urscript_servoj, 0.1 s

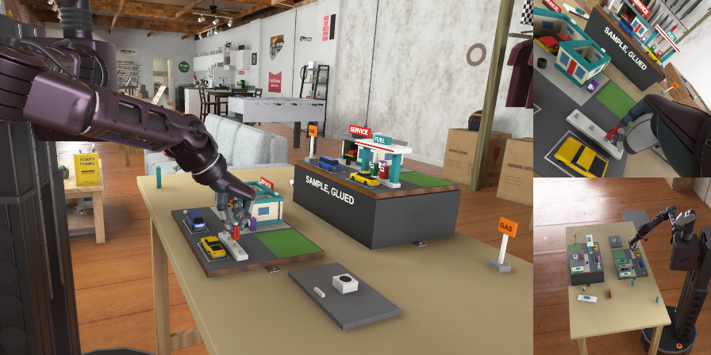R joints 79 90 -102 129 51 -41 41, 392 -295 915, 0 0 -100, 97 25 0, 2, tips 12 29 104, 13 50 105, 6 38 52, -9 36 47, -18 35 43. Torso joints 679. Base. Camera 338 -983 1187, 16 96 -25, 99 -15 3
servoj([1.3828, 1.5705, -1.7787, 2.2474, 0.8872, -0.7176, 0.7126])
rq_move(248)
set_thumb([0.012, 0.029, 0.104])
set_index([0.013, 0.050, 0.105])
set_middle([0.006, 0.038, 0.052])
set_ring([-0.009, 0.036, 0.047])
set_little([-0.018, 0.035, 0.043])
set_torso([0.679])
set_base([0.000, 0.000, 0.0000])

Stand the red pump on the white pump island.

servoj([1.3723, 1.5577, -1.7853, 2.2433, 0.8515, -0.7259, 0.7548])
rq_move(255)
set_thumb([0.014, 0.041, 0.101])
set_index([0.015, 0.038, 0.101])
set_ring([-0.009, 0.036, 0.046])
set_base([0.000, 0.000, -0.0001])
